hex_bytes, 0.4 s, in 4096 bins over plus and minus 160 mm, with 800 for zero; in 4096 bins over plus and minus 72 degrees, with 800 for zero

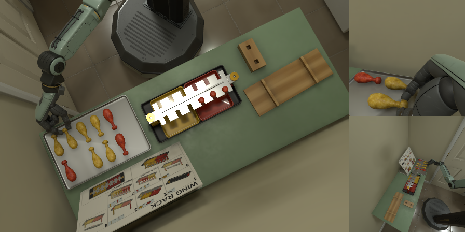R -437 1152 86, 38 72 -58, -85 3 -52, 5, tips 19 38 148, 22 72 150, 8 53 83, -13 48 74. Base. Camera 2028, -1 99 12, 100 1 0

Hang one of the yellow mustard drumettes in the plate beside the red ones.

8DC7F5715800800800FFF8008008008008008008018027C680080F7D7800800800
